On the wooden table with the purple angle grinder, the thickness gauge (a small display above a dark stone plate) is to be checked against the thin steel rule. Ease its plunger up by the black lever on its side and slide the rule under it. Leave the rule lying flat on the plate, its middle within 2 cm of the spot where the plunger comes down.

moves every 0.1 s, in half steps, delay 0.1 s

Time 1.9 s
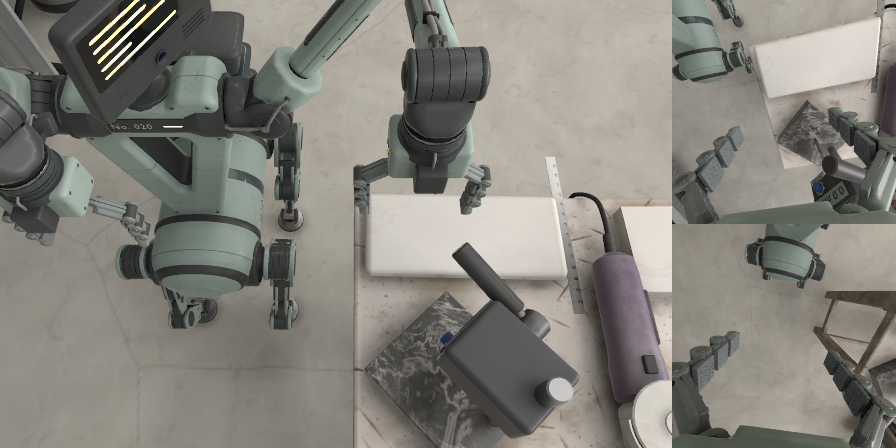C563 R418653323500600500600500499116e345610364 L521647331500600500600500499116e517617410

hold
Re494508487
Re489520467
Re488530456
Re489534455
Re493534453
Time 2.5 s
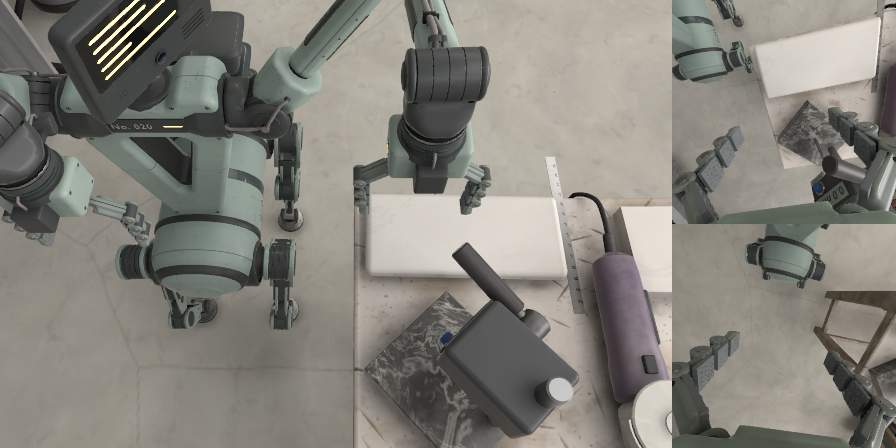C563 R418653323500600500600500499116e343614358 L521647331500600500600500499116e517617410

R500500500500500500460e495534454 L500500500500500500460
R518498499500508493460e503524470 L512506512496486500460e517516516
R542492496500520484460 L528512527491464501460e539538537
R563486497499530475460 L542516542488448503500e548552553
R577484496499538468460 L548520548484438505500e536548567
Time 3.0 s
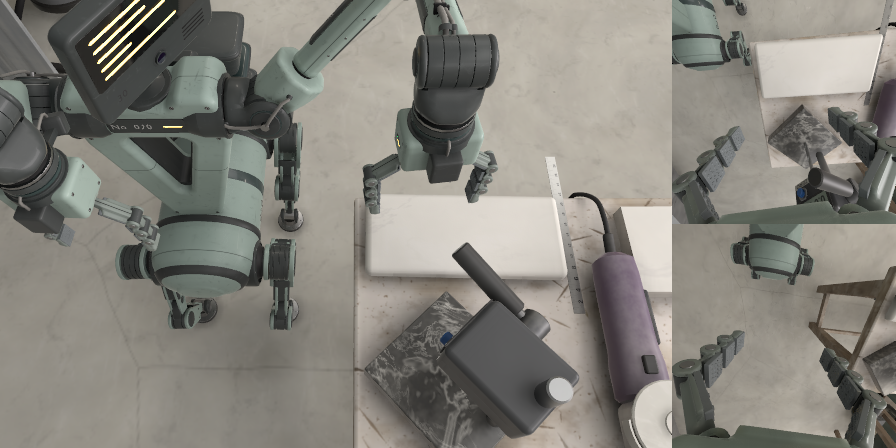C563 R424651323508600499599491488101e343621350 L526649335500600495599501517113e522621415

R584482492501544462460 L549524550484432508460e516540577
R591480492505546457460 L552522551485428509460e503534578
R593480491508546455460 L553522552484428512464e494532576
R590480490513546455460 L552522551483428515500e503546571
R591480492516544453464 L551522549483428518500e506554564
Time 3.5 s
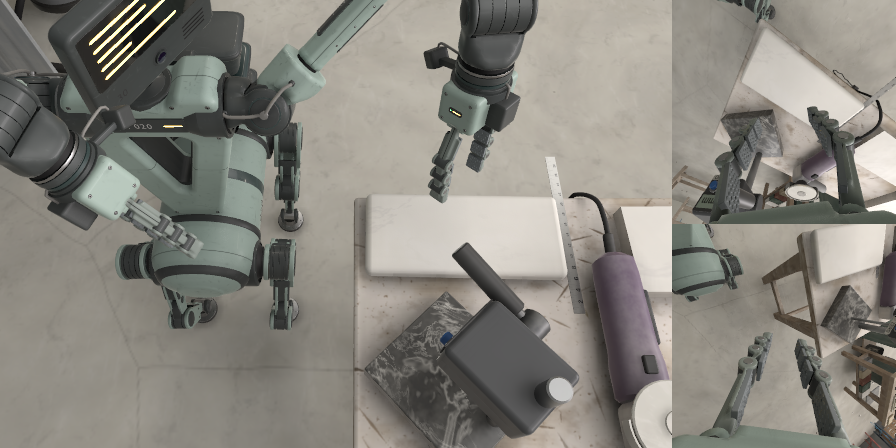C563 R448646320543590492576460448029e346620351 L540656349499597478566517574064e526633436

R591482492519542454500 L551524549485430521500e500550561
R590482490522540452500 L549524550484430524500e501556556
R593480491526536450500 L549524550484430524500e497556553
R593482491529534452500 L551524549485432525500e497558546
R594482490531532451500 L552524551485434530500e501566541
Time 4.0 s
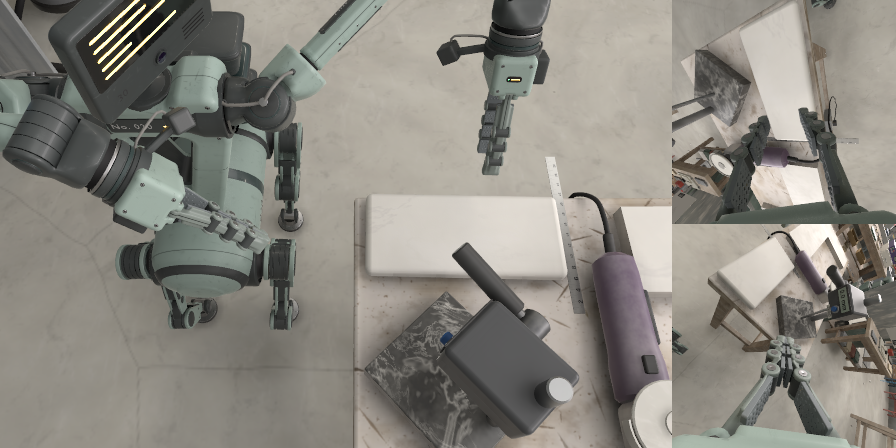C563 R473641318574566486528451418000e348620350 L554663363499592461499539592046e527649453

R600480491533528450500 L554526551483434534500e496562540
R604482491534524452500 L554528551484436535500e492562537
R609482488536520451500 L554530551484438535500e491554531
R617482488536516451500 L558532554485438537500e492556526
R616484486534514456500 L560536557485438542500e491560524
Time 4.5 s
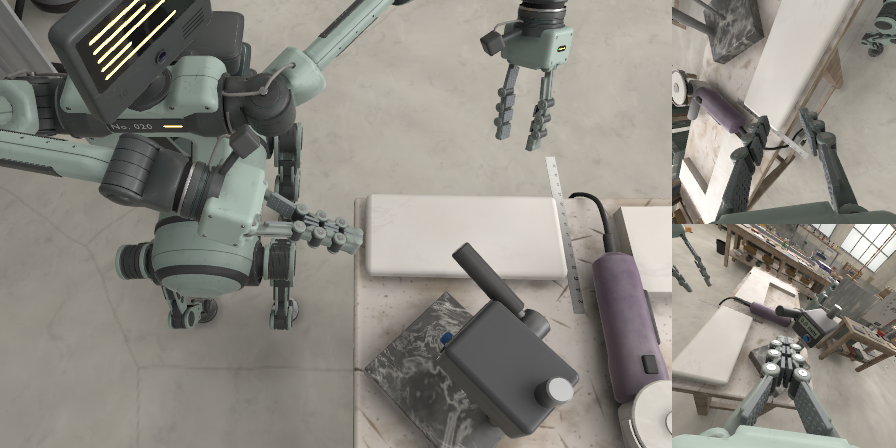C563 R499636315592536483492474404000e361621348 L568670376498584446440542568046e526667464

R614488487530510461500 L564540559485440544500e491552520
R600494488519506474500 L566544563483444545500e496554512
R583502490507502489500 L568552562485448544500e495546510
R563504492 L563556553488458538500e495532508
R543508493e548524502 L551554542492470526500e496526505
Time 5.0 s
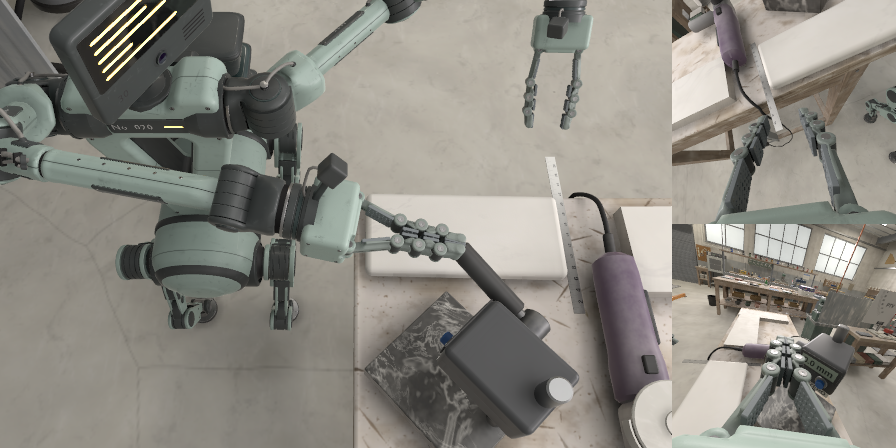C563 R530633311598513482482500402000e386631345 L588683394498573432401509513046e524682468

R523508495e527522502 L535550523497482514500
L519538507
L506520499
R500502500 L500508500
R502502499
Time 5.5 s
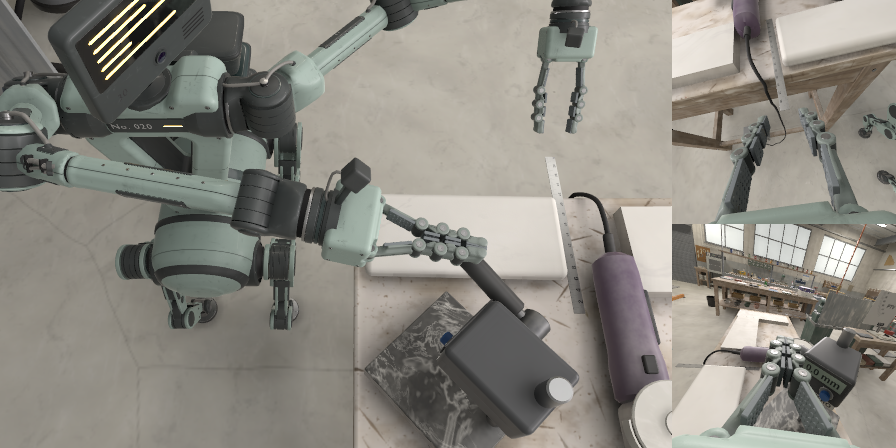C563 R534634311598512481481500402000e393635345 L594694398499571429400500502046e524688469

L500500500500500500500
hold
R499504498 L499510487
R499512498 L496528470
R501516497 L494540459
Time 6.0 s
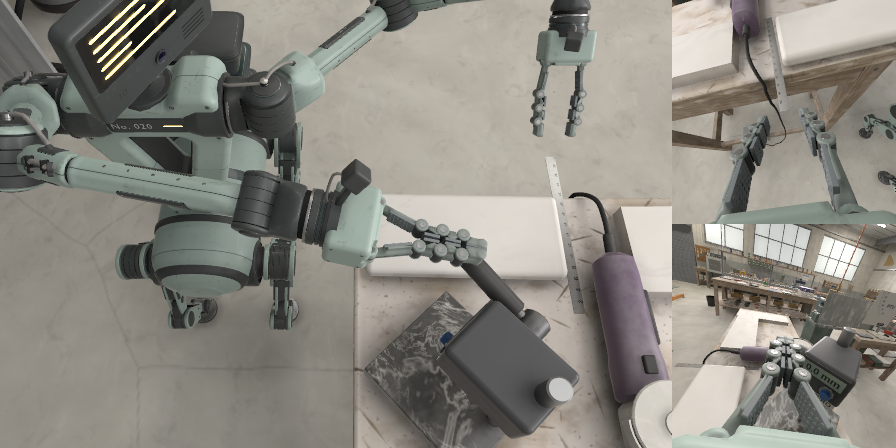C563 R534635310597512481481500402000e393635345 L594696396499571429400500502046e524689469

R502514499 L496544455500498500500
R500512500 L497538460
R500510500 L499528471
R500504500 L500516484
hold
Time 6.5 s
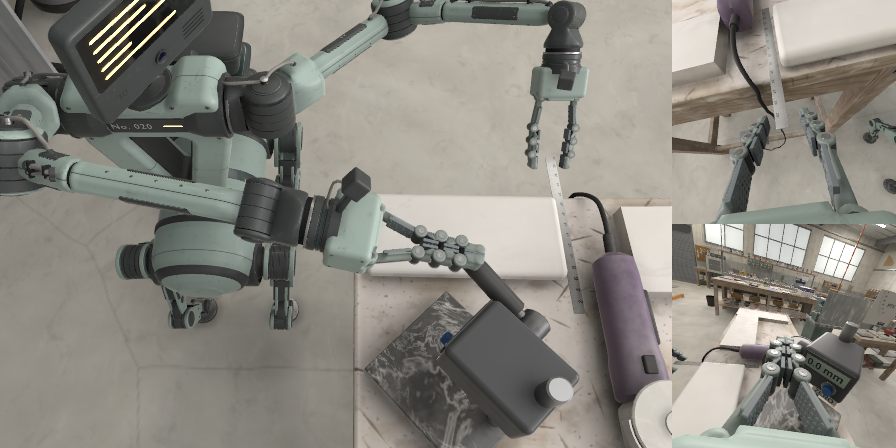C563 R534638310598512481481500402000e392636344 L593705386499571429400500501046e525694468

R500504500 L499502498
L500502500500500500460
L500500500500500500460
L500500500500500500460
L500500500500500500460
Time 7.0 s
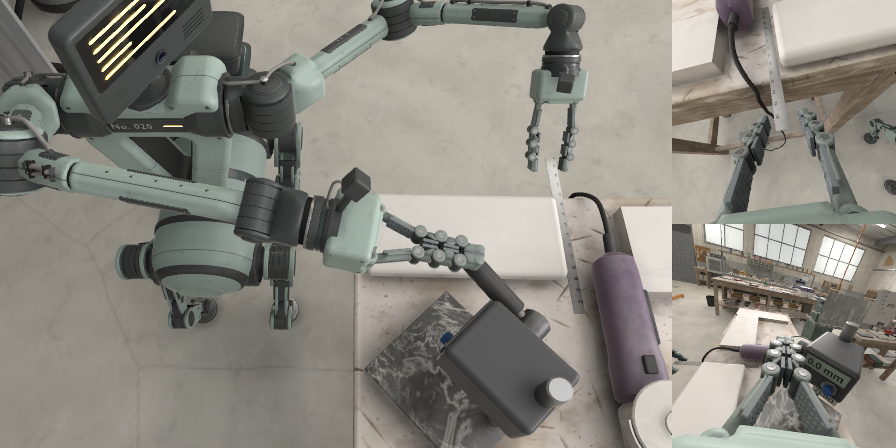C563 R534638310598512481481500402000e392636344 L593706386499571429400500501039e525694468

L500500500500500500466
hold
hold
hold
R500506500 L500498500
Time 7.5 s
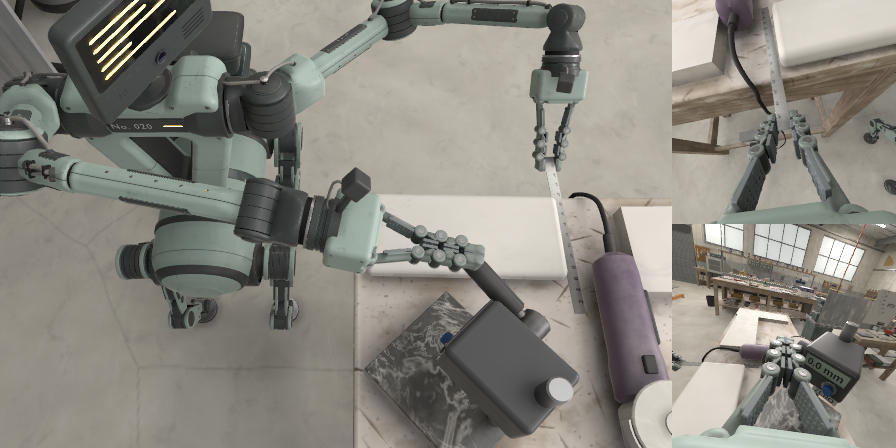C563 R534638310598512481481500402000e392636344 L593706386499571429400500501016e525694468

R498516501 L500492500
R498526504 L500484500
R496534505 L500474500
R496540505 L502466499
R498544504 L502458499
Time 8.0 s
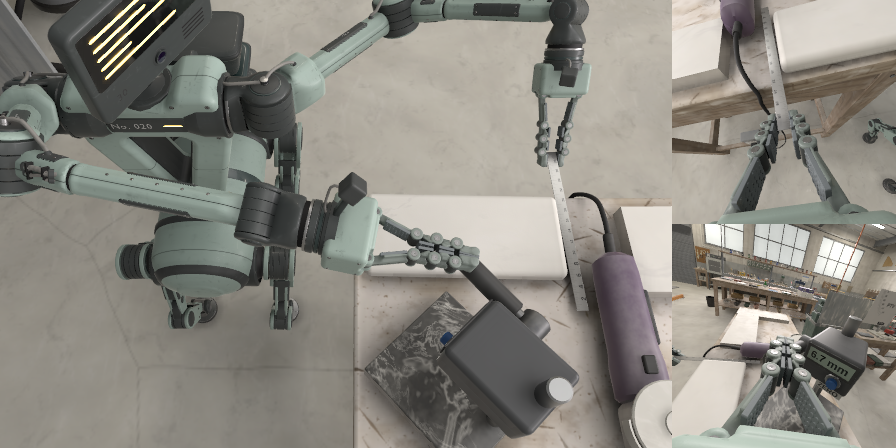C563 R533642311598511481481500402000e391636344 L593701386499571430400500501016e525692467

R499546503 L500456500
R500548500 L499458498
R502546499 L501464497
R503540498 L501474497
R503534498 L502484499
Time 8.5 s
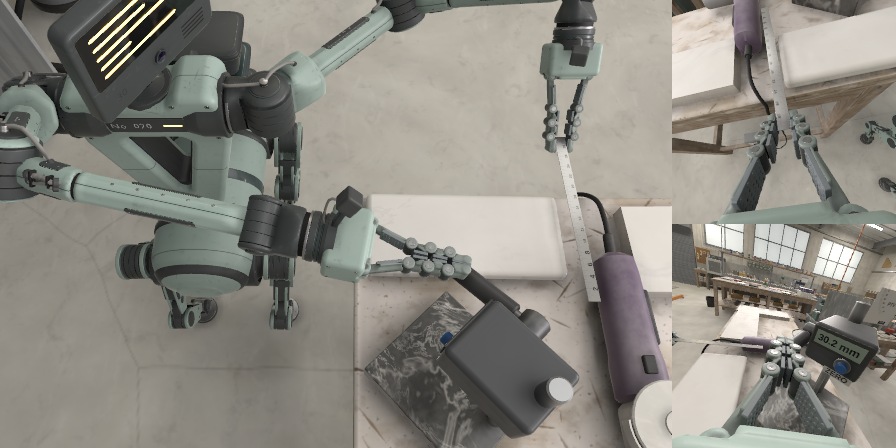C563 R533650312598510481481500402000e390637342 L593690386499571429400500501016e527686466

L503492498
hold
hold
hold
hold
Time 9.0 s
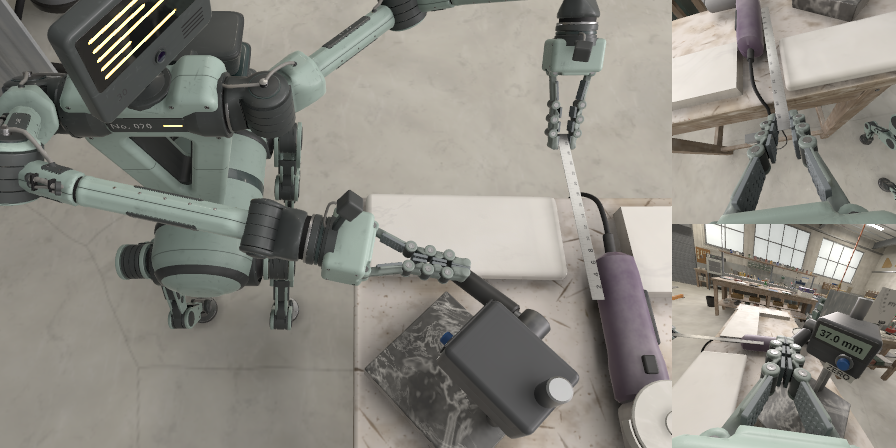C563 R533651311598510481481500402000e391638342 L593688386499571429400500501016e528685465

hold
hold
L503504498
hold
L501502497
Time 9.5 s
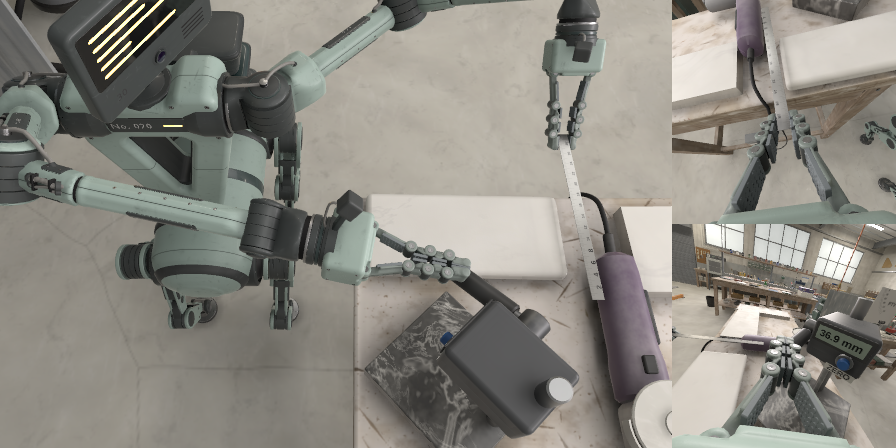C563 R533651311598510481481500402000e391638342 L593689386499571429400500501016e528685465

hold
hold
L502500499
hold
L497502488500504500500
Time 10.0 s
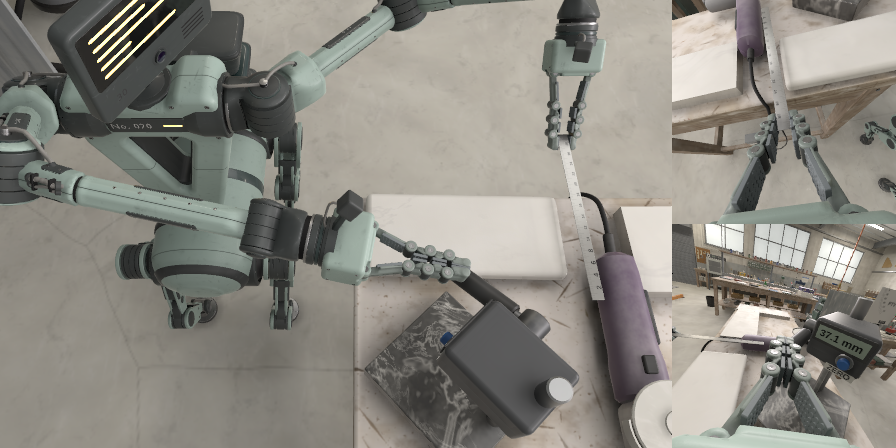C563 R533651311598510481481500402000e391638342 L593688386499571429400500501016e528685465

L492504467500512500500
L487504447500518500500
L481504434500522500500
L478504425502526499500
L476504414502530499500
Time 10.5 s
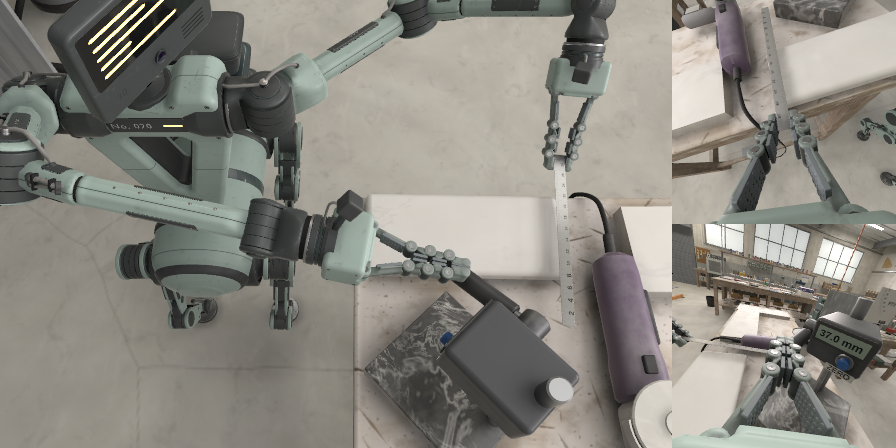C563 R533651311598510481481500402000e391638342 L589689374489571431401500516016e533685459

L474504406500532500500
L472504403500532500500
L472504403500532500500
L472504403500532500500
L472504403500532500500
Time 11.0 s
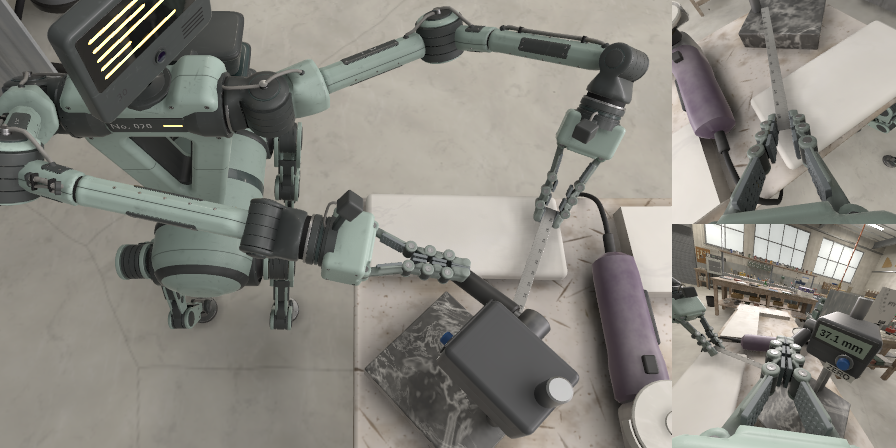C563 R533651311598510481481500402000e391638342 L582690350470572437410500544016e544682440

L472506403500532500500
L473508404499530498500
L474510406497528499500
L475512417498526501500
L479514426498524501500
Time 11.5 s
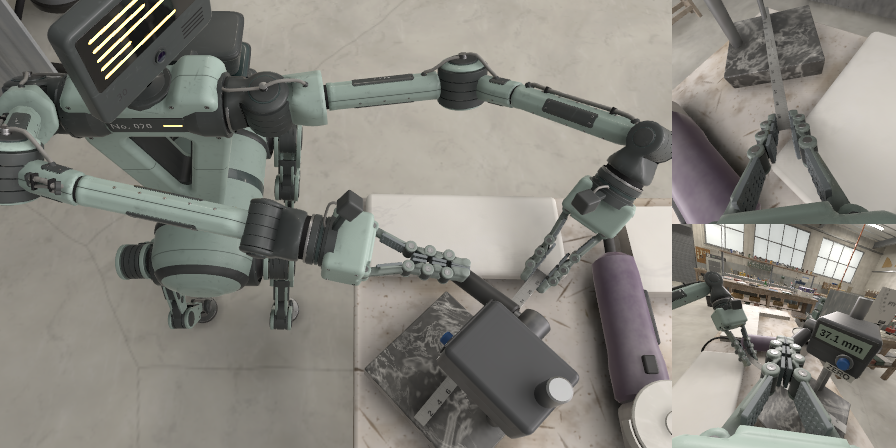C563 R533651311598510481481500402000e391638342 L574691324452572449428500569016e552683412

L482514439498520501500
L485514448498516501500
L491510461498512501500
L492508472500508500500
L495506484500504500500
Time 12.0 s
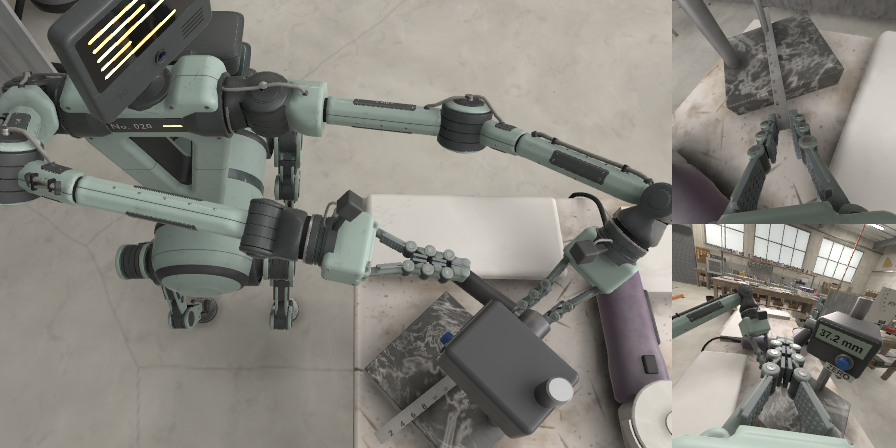C563 R533651311598510481481500402000e391638342 L568694307442571459442500582016e551685390

L500504493
hold
hold
hold
hold
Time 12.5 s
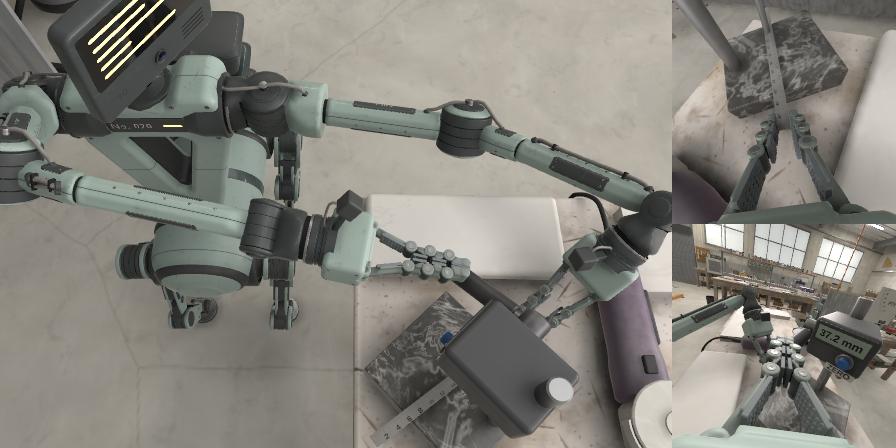C563 R533651311598510481481500402000e391638342 L568695306442571460443500582016e550685388

R502516499
R500506500 L499506498
R499494503 L499508498501500502511
R498480504 L500506500
R499474503
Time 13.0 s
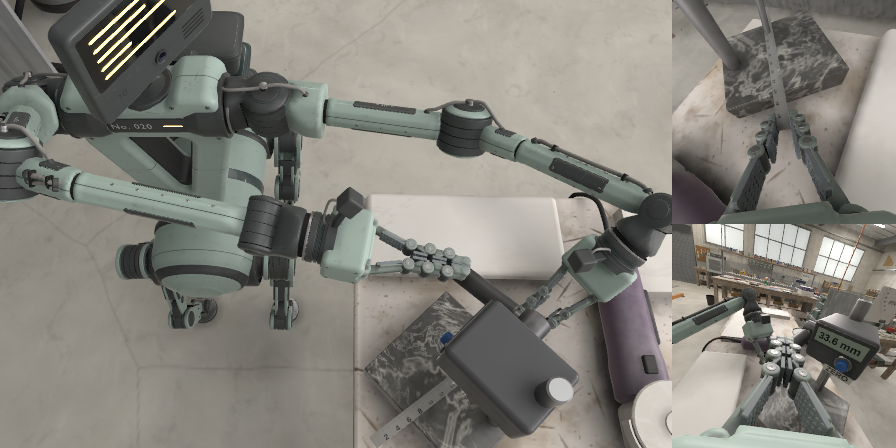C563 R533649312598511481481500402000e390637342 L568696306442571460443500582016e550685388

R503472501
R503472498
R505476497
R505478497 L503498501
R507480496 L507490508
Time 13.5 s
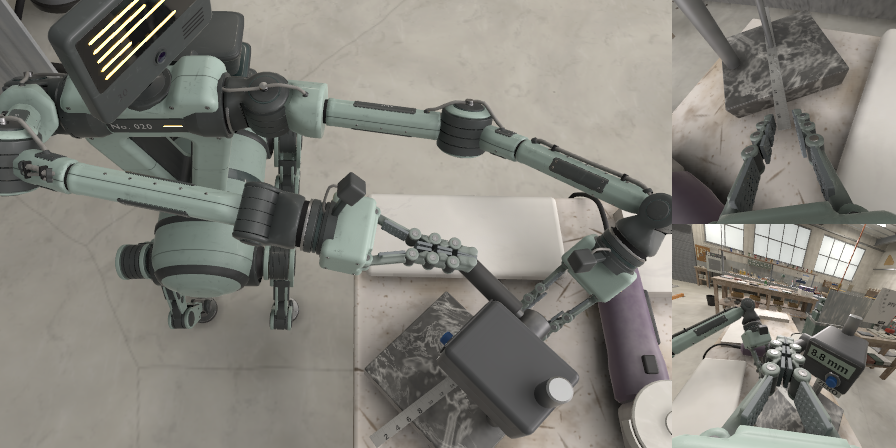C563 R533641311598512481481500402000e391635344 L568696306442571460443500582027e550685388

R504478495 L511478514500500500540
R495476499 L506462525500500500540
R480472502500500500540 L498454532499500498540
R473474505500500500540 L493460530499500498540e502488522
R475482506500500500540 L488470523500500500540e500488523
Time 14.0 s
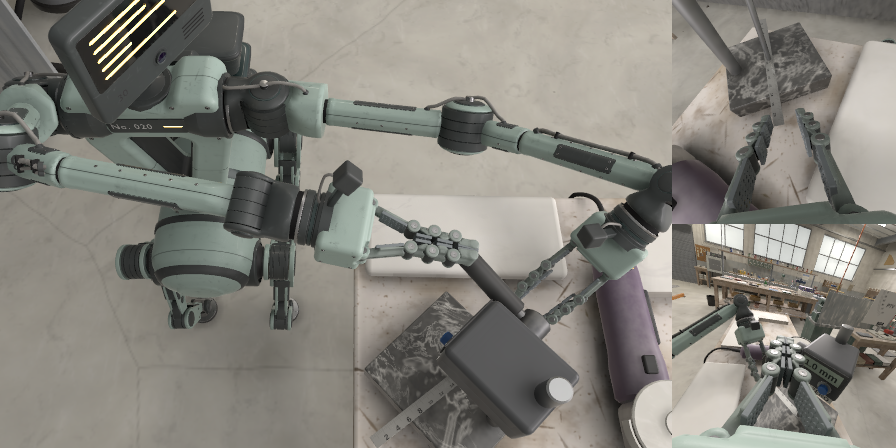C563 R531634311597512481481500402000e390634345 L569687312442571460443500582043e550683389

R476488503500500500540 L488478519501500502531e499492522
R475488506500500500540 L486478520e500496519
R474486504500500500540e485488502 L484478517e502494520
R477490505500500500540e476490503 L488486512e500496516
R479494503500500500540 L490486511e500496512
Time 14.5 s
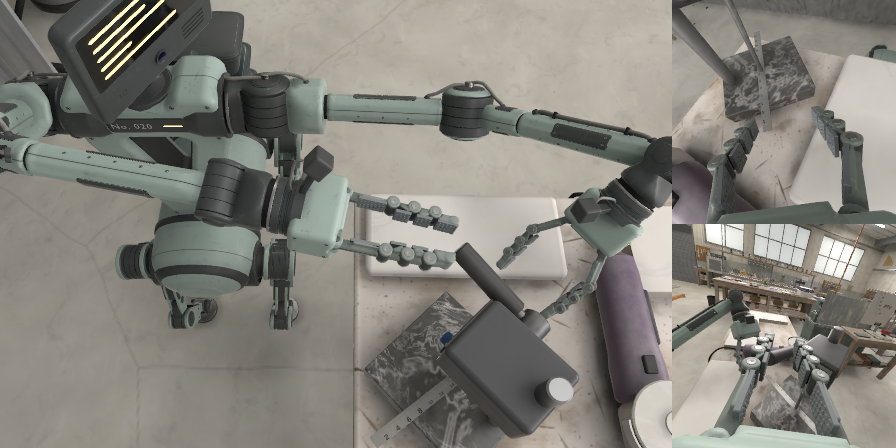C563 R524631312597512481481500402038e383629346 L565681317442571460443500582080e551681395

R477494505500500500535 L490488511e499500510
R477494505 L492492510e499502510
R479494503 L492490507e501502509
R475494506 L492492507e500502504
R465494507 Le501504502
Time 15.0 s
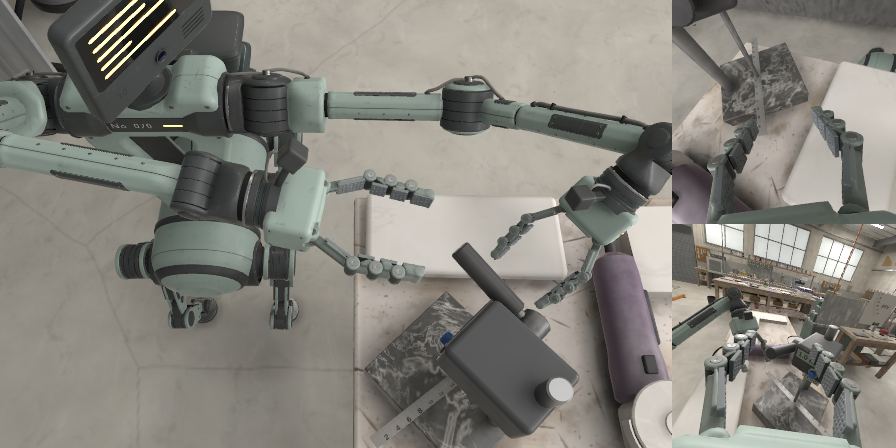C563 R518629313597512481481500402080e376625346 L563678319442571460443500582080e552681397

R464494506
R480496502
R496500500
hold
R500500500
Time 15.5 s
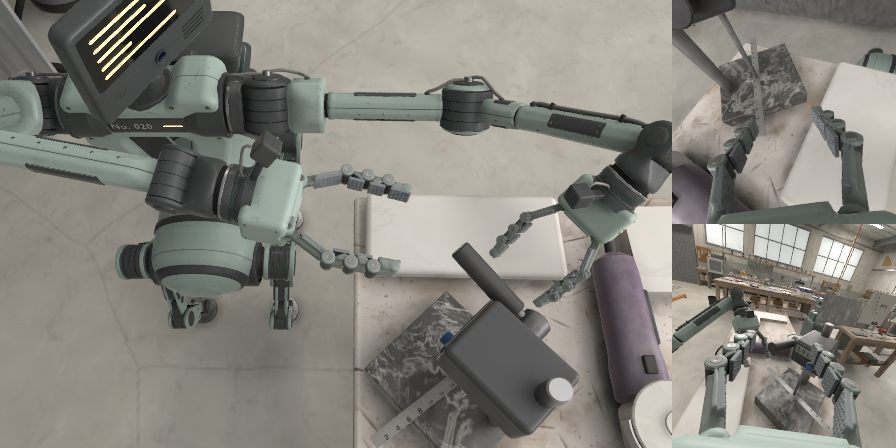C563 R512628314597512481481500402080e370623347 L563678320442571460443500582080e552682398

hold
hold
hold
hold
hold
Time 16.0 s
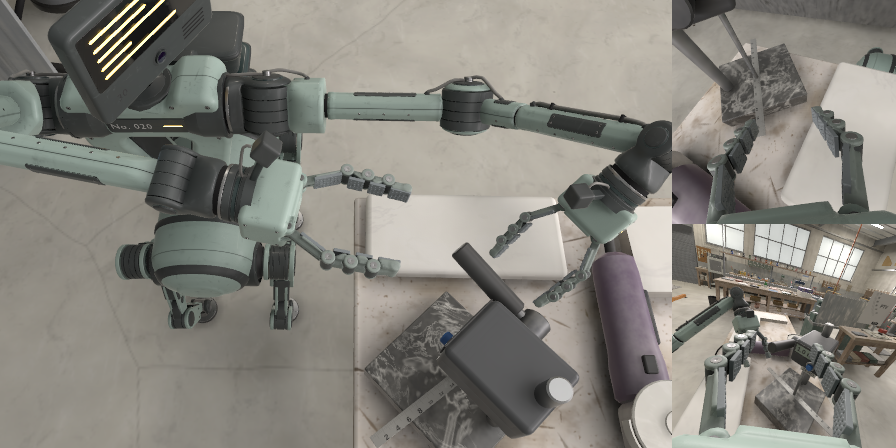C563 R512628314597512481481500402080e370623347 L563678320442571460443500582080e552682398

hold
hold
hold
hold
hold
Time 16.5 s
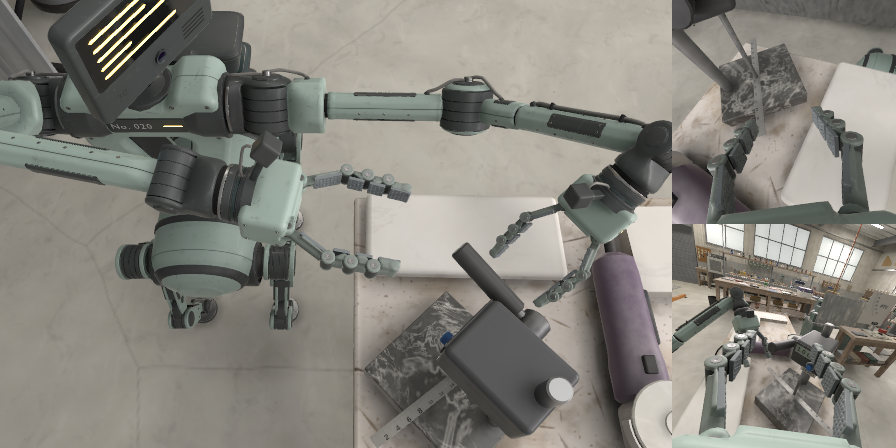C563 R512628314597512481481500402080e370623347 L563678320442571460443500582080e552682398

done
